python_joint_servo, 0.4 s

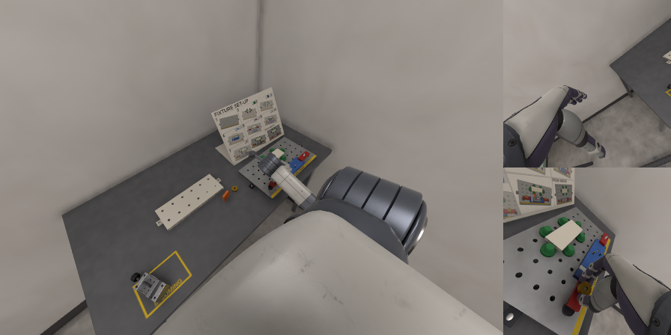R joints -12 24 12 112 -10 -96 77, 364 -485 65, 0 1 -100, 9 -100 -1, 20, tips 13 24 124, 24 57 126, 6 61 125, -10 40 61, -21 40 55. L joints -33 71 82 117 89 -103 9, 332 511 484, 0 0 -100, -100 0 0, 96, tips 15 12 123, 21 -106 124, 4 -106 125, -13 -107 122, -28 -104 102. Torso joints 873. Base. Head -45 50. Camera 104 -54 720, 45 -45 -77, -71 -71 0
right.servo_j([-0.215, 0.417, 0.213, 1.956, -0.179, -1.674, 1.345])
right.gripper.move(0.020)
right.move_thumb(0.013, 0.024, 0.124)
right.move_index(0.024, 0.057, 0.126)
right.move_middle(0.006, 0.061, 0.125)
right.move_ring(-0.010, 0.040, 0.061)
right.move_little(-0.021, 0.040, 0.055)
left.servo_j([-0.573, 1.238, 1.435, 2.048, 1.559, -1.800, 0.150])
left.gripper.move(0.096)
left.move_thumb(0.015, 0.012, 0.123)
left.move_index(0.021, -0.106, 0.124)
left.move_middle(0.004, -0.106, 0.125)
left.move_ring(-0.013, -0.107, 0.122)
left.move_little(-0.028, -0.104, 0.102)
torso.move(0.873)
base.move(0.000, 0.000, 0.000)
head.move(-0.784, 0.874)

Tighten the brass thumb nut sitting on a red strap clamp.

right.servo_j([-0.120, 0.362, 0.205, 1.904, -0.276, -1.819, 1.466])
right.gripper.move(0.028)
right.move_thumb(0.014, 0.019, 0.125)
right.move_index(0.024, 0.062, 0.126)
right.move_middle(0.006, 0.065, 0.125)
right.move_ring(-0.009, 0.040, 0.063)
right.move_little(-0.020, 0.040, 0.055)
left.servo_j([-0.573, 1.236, 1.434, 2.047, 1.559, -1.798, 0.148])
head.move(-0.781, 0.874)
